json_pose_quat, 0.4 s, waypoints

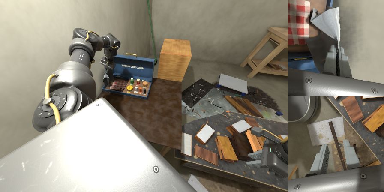R 452 -231 213, 0 -1 -100, 100 0 0, 29. L 394 800 165, -22 40 -89, -44 77 46, 3. Head 44 50. Camera 106 54 684, 46 45 -77, 69 -72 0
{"right": {"position": [0.452, -0.231, 0.213], "rotation": [0.002, 0.706, 0.708, -0.003], "gripper": 0.029}, "left": {"position": [0.394, 0.800, 0.165], "rotation": [0.060, 0.247, -0.940, -0.227], "gripper": 0.003}, "head": [0.767, 0.872]}

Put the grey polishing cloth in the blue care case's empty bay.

{"left": {"position": [0.445, 0.715, 0.087], "rotation": [0.059, 0.248, -0.942, -0.218], "gripper": 0.006}, "head": [0.765, 0.872]}
